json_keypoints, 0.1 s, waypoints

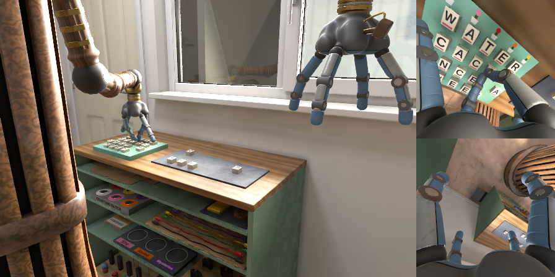R 417 -416 319, 0 0 -100, 0 100 0, 195, tips 0 -110 179, 109 0 179, 0 109 179, -109 0 179. L 487 567 63, 0 0 -100, 100 2 0, 0, tips 0 7 179, 140 0 163, -1 -9 180, -139 0 163. Base. Camera -180 -648 419, 66 70 -26, 73 -69 -1
{"right": {"points": [417.3, -416.5, 439.5, 416.8, -524.1, 319.4, 416.9, -308.7, 319.5], "thumb": [0.0, -109.6, 178.9], "index": [109.4, 0.0, 179.0], "middle": [0.0, 109.4, 179.0], "ring": [-109.4, 0.0, 179.0]}, "left": {"points": [487.5, 567.4, 183.2, 497.2, 567.6, 63.2, 477.2, 567.2, 63.2], "thumb": [0.0, 7.0, 179.4], "index": [139.6, 0.0, 163.2], "middle": [-0.5, -9.1, 179.6], "ring": [-139.1, 0.0, 163.4]}, "base": [0.0, 0.0, 0.000]}

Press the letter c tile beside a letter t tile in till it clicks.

{"right": {"points": [416.5, -416.8, 439.4, 416.2, -524.4, 319.4, 416.4, -309.0, 319.5]}, "left": {"points": [481.5, 597.0, 177.2, 491.6, 596.9, 57.2, 471.6, 596.5, 57.2], "thumb": [0.0, 4.9, 177.4], "index": [141.4, 0.0, 161.2], "middle": [-0.4, -5.5, 177.5], "ring": [-138.5, 0.0, 163.7]}, "base": [0.2, -0.1, 0.000]}
